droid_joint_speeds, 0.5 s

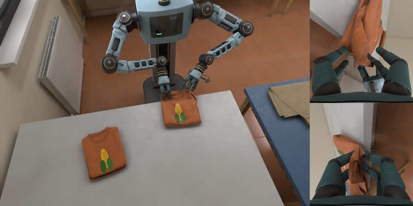R joints 67 33 -105 127 2 -92 -77, 454 -65 811, 83 0 -56, -56 0 -83, 3, tips 18 -12 130, 19 7 128, -19 7 128, -19 -12 130. L joints 38 64 -72 132 16 -27 -136, 438 61 834, 59 -66 -47, 31 -35 88, 64, tips 19 40 131, 19 -40 131, -19 -40 131, -19 40 131. Torso joints 613. Base. Camera 1074 -167 1753, -53 2 -84, 15 99 -6

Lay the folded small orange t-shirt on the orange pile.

[0.00, 0.00, 0.00, 0.00, 0.00, 0.00, 0.00, 1.00, 0.000, 0.000, 0.000, 0.000, 0.000, 0.000, 0.000, 0.000, 0.000, 0.000, 0.000, 0.000, -0.12, 0.07, 0.10, 0.13, -0.17, -0.12, 0.18, 0.42, 0.000, 0.000, 0.000, 0.000, 0.000, 0.000, 0.000, 0.000, 0.000, 0.000, 0.000, 0.000, 0.000, 0.000, 0.000, 0.000]
